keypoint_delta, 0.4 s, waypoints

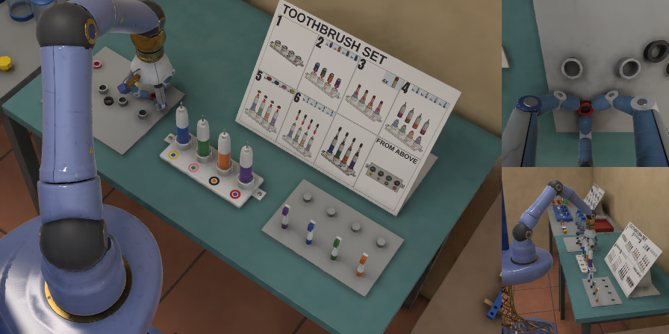R -173 1331 1109, 0 100 0, -41 0 91, 20, tips 0 -17 133, 16 9 133, -15 9 132. Base. Camera 2186, 3 82 57, 100 -4 0

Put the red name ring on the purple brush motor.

R500500500492500517507499484t500507494i488493491m512493491 B500500500
